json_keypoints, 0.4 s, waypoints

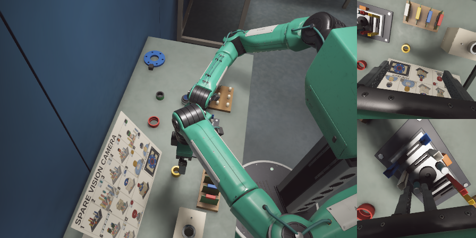R 481 -233 75, 1 1 -100, -58 82 0, 22. L 590 -15 277, 1 0 -100, 34 94 1, 110. Base. Camera 724 383 1115, -14 -54 -83, -98 21 3
{"right": {"points": [479.8, -233.9, 194.7, 493.6, -249.6, 74.7, 469.4, -215.4, 74.8]}, "left": {"points": [588.7, -15.6, 397.1, 611.7, 46.0, 277.5, 567.4, -76.2, 276.7]}, "base": [0.0, 0.0, 0.000]}

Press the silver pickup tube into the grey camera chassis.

{"right": {"points": [456.9, -271.7, 253.1, 477.0, -297.9, 133.2, 439.1, -244.5, 133.1]}, "left": {"points": [588.5, -15.7, 397.1, 611.4, 46.0, 277.6, 567.2, -76.3, 276.7]}, "base": [0.0, -0.1, 0.000]}
